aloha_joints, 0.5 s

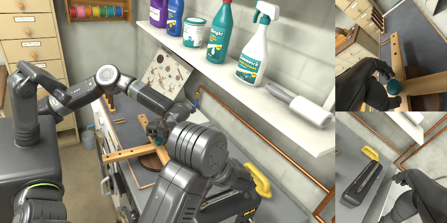R joints 151 68 -93 92 -84 101 -155, 438 -401 333, 0 0 -100, 100 0 0, 96, tips 15 -12 123, 21 106 124, 4 106 125, -13 107 122, -28 104 102. L joints 127 -4 -115 66 117 -115 164, 500 32 115, 1 0 -100, 27 -96 0, 46, tips 15 -16 124, 23 -77 126, 6 -77 126, -10 -40 66, -22 -39 59. Torso joints 184. Base. Camera 167 -611 762, 41 72 -57, 89 -44 8
[2.224, -0.070, -2.005, 1.149, 2.046, -2.015, 2.871, 0.48, 0.015, -0.016, 0.124, 0.023, -0.077, 0.126, 0.006, -0.077, 0.126, -0.010, -0.040, 0.066, -0.022, -0.039, 0.059, 2.633, 1.185, -1.617, 1.607, -1.467, 1.758, -2.712, 1.00, 0.015, -0.012, 0.123, 0.021, 0.106, 0.124, 0.004, 0.106, 0.125, -0.013, 0.107, 0.122, -0.028, 0.104, 0.102, 0.184, 0.000, 0.000, 0.000]

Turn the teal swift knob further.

[2.231, -0.061, -1.994, 1.191, 2.001, -1.998, 2.809, 0.35, 0.015, -0.022, 0.124, 0.023, -0.069, 0.126, 0.006, -0.070, 0.126, -0.010, -0.040, 0.066, -0.021, -0.039, 0.059, 2.634, 1.183, -1.616, 1.606, -1.467, 1.759, -2.712, 1.00, 0.015, -0.012, 0.123, 0.021, 0.106, 0.124, 0.004, 0.106, 0.125, -0.013, 0.107, 0.122, -0.028, 0.104, 0.102, 0.184, 0.000, 0.000, 0.000]
